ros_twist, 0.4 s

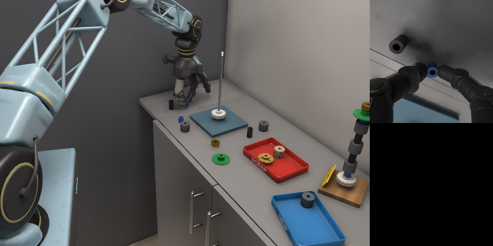R 533 737 835, 1 1 -100, 71 71 1, 12, tips 0 -17 176, 30 108 170, 0 18 178, -30 107 170. Camera 276 -498 1514, 17 83 -53, 98 -20 1

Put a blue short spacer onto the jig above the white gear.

twist: {linear: {x: 0.028, y: -0.064, z: 0.190}, angular: {x: 0.00, y: 0.00, z: 0.82}}
gripper: {position: 0.000}
thumb: {thumb_x: 0.000, thumb_y: 0.000, thumb_z: 0.000}
index: {index_x: 0.000, index_y: -0.012, index_z: 0.007}
middle: {middle_x: 0.000, middle_y: 0.000, middle_z: 0.000}
ring: {ring_x: 0.000, ring_y: -0.016, ring_z: 0.008}
